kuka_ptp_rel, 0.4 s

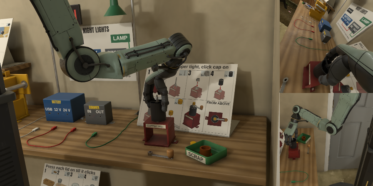R joints 24 11 87 37 -100 -91, 517 -67 152, 1 0 -100, 31 95 0, 61, tips 20 16 149, 31 96 150, 8 97 150, -13 48 79. Torso joints 830. Camera -367 -731 494, 74 63 -25, 63 -77 -8

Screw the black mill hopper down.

PTP_REL {A1 -1.34, A2 4.13, A3 -5.76, A4 -1.18, A5 -6.22, A6 -11.32}
GRIP(61.2)
